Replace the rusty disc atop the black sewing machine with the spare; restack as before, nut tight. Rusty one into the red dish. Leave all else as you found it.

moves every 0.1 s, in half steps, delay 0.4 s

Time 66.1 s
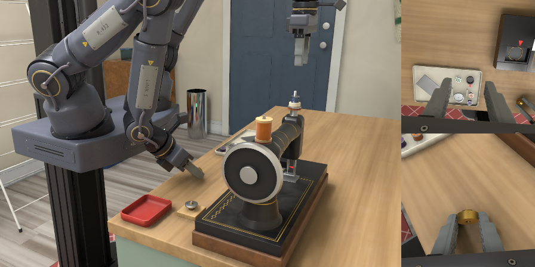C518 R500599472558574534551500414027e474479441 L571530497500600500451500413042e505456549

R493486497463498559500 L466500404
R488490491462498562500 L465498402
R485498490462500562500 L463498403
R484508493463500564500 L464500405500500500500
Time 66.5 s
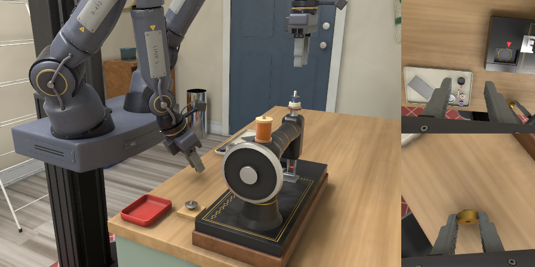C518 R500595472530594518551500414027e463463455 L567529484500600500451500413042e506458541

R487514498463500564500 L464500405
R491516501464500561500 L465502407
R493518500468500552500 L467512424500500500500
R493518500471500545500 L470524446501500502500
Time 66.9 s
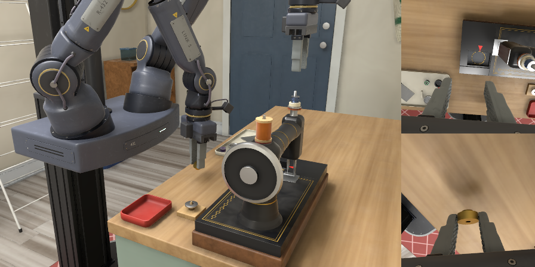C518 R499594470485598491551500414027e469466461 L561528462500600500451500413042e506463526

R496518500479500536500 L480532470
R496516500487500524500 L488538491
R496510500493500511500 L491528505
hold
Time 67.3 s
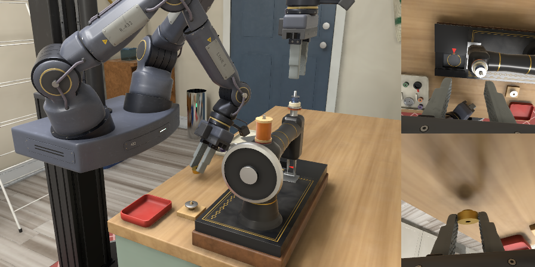C518 R498597470448579469551500414027e483485473 L555530444499600501451500413042e506472512

L489508509
hold
hold
hold
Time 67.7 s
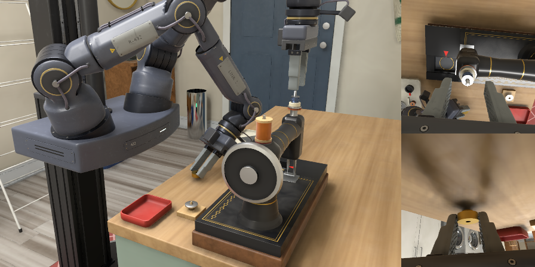C518 R498599470439571464551500414027e487493476 L555534442499600500451500413042e506473510

R497500499 L489510509502500499500
R498500497 L487510510
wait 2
R498504501 L491520505
R498506501 L491534505
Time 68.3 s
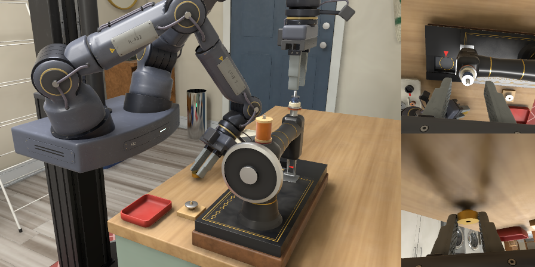C518 R498599470439571464551500414027e487492476 L555535442500600500451500413042e506472511

R497508502 L494540506500500500500
R496508500 L494538506
L493532504
L494526501
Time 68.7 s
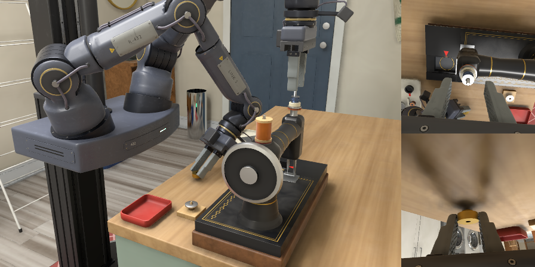C518 R498599469439571464551500414027e487493476 L554537442500600500451500413042e506473511

L495516503
hold
hold
hold
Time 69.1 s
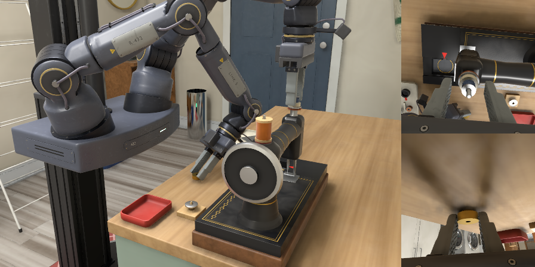C518 R498600469439571464551500414027e488494476 L554544442500600500451500413042e507474511

hold
hold
L495500503
L497498502
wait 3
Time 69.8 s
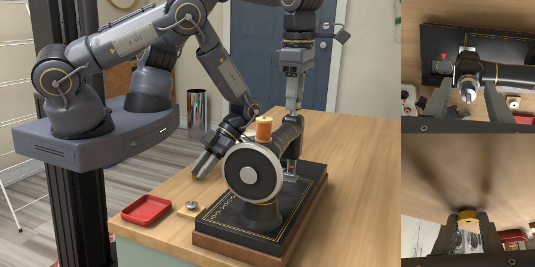C518 R498600469439571464551500414027e488493476 L554546442500600500451500413042e507474511

R497502502500500500513 L495502503500500500494
L495502503500500500479
hold
hold
hold
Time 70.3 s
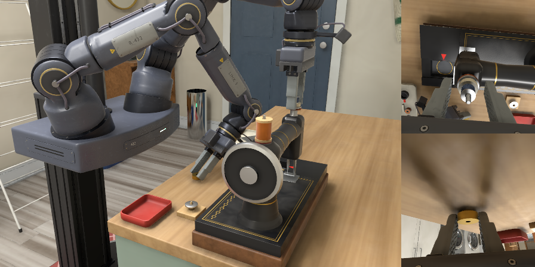C518 R498600469439571464551500414027e488494476 L554545442500600500451500413042e507474510

hold
hold
hold
L493502504499500498490
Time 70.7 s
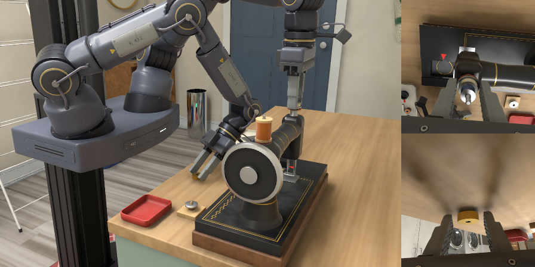C518 R498601469439571464551500414040e488494476 L554545442499600500451500413029e507474510

hold
hold
L495502503
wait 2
R498482501 L495488503
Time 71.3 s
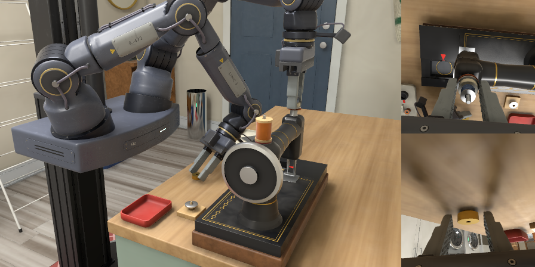C518 R498601469439571464551500414040e488494476 L554545442500600500451500413029e507473511

R498460501501500497500 L495474503
R497444502506504487500 L493468504
R497432499513508478500 L491468505502500499500
R503420498515516470500 L490470506
R507412496516526465500 L489474509
R509410495516534460500 L494478517
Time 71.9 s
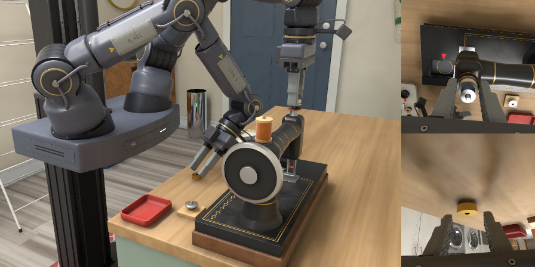C518 R498595469440572465551500414040e484486474 L554542442500600500451500413029e507473511

R510410494513538460500 L500484531
R511408496510540459500 L510490552
R511408496508542458500 L515498572
R511408496503544461500 L519500587500500500500
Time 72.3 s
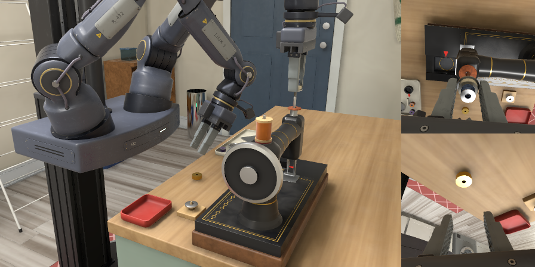C518 R500577469456588482537500407040e466465462 L554534442500600500451500413029e506472512

R515406494500546465500 L523498593
R524408490497542476500 L523498593
R539412484496542486500 L525500592
R557424475499540494500 L527500596
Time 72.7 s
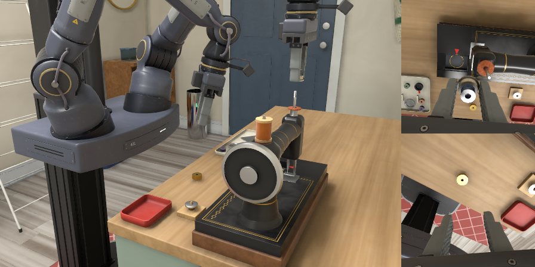C518 R503556467484599499506500400040e442450454 L558532454500600500451500413029e506465523

R569442468499536498500 L526498594
R580466462500532500500 L523498589
R587482458500526500500 L518498582
R590494456500516500500 L513500562
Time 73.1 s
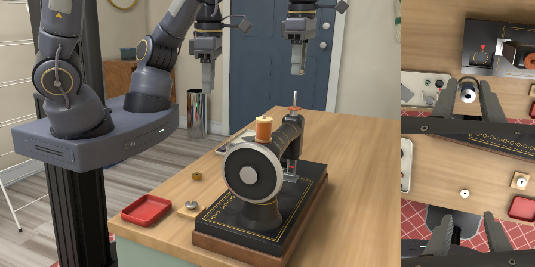C518 R510536464500600500473500404040e433448454 L564531474500600500451500413029e506459537

R588500457 L507500540
R586504456500502500500 L501500521
R580504459
R567512465
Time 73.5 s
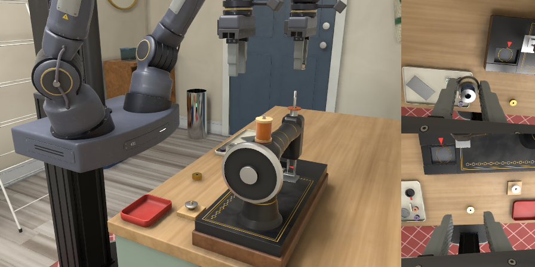C518 R529529455500600500452500412040e449453455 L570531492500600500451500413029e505457547

R547522474
R521530488
R502534496
R496522500
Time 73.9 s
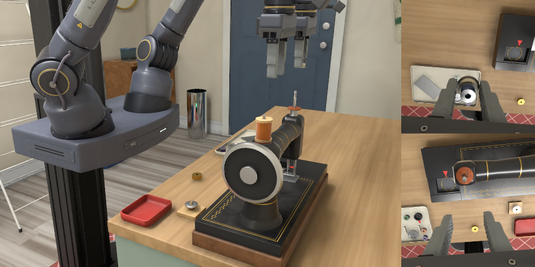C518 R549529445499600500451500413040e467466454 L571531496500600500451500413029e505456548

hold
hold
R492502502
R492506502
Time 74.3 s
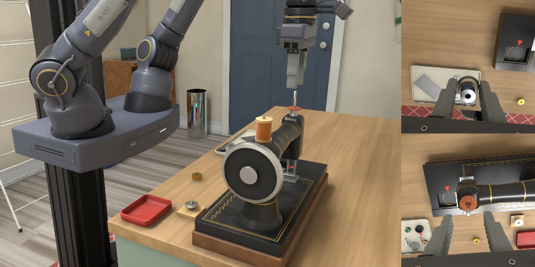C518 R554535442499600500451500413040e471470454 L570531496500600500451500413029e505456548

R494518501
R494532501498500501500
R493540500
R493540500
R494534501
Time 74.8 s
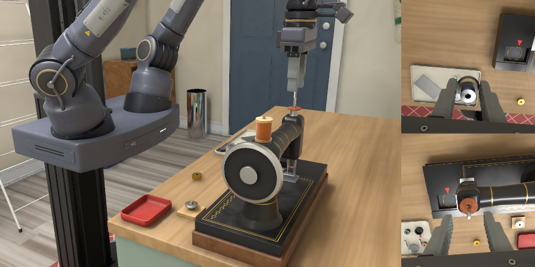C518 R555536442500600500451500413040e471470454 L571531496500600500451500413029e505456548

R494528501
R494518501
hold
hold
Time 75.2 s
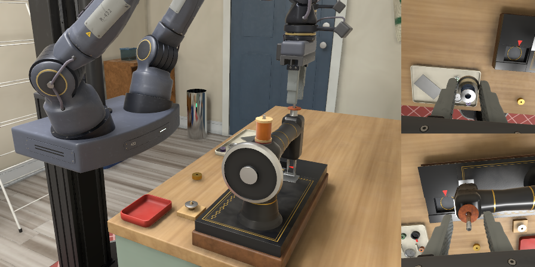C518 R555544442499600500451499413040e472472453 L571531496500600500451500413029e505456548

R494500501499500498481
hold
hold
hold
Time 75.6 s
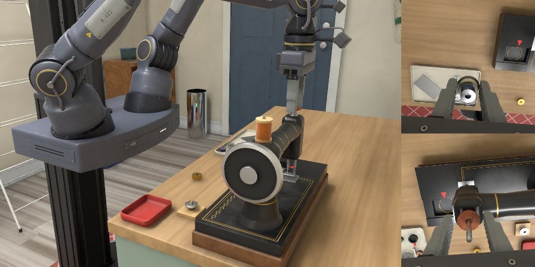C518 R555547442499600500451500413040e473472453 L571531496500600500451500413029e505456548

hold
hold
hold
hold
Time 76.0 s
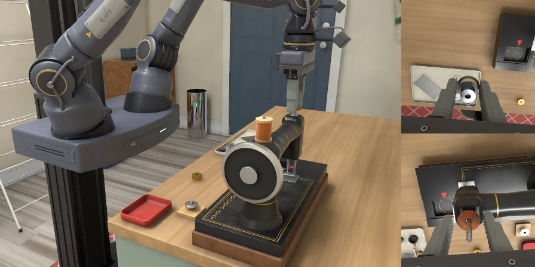C518 R555547442500600499451499413030e472472453 L571531496500600500451500413029e505456548

R492482502
R492464502
R492452502
R492452502
R488452503
R478458499
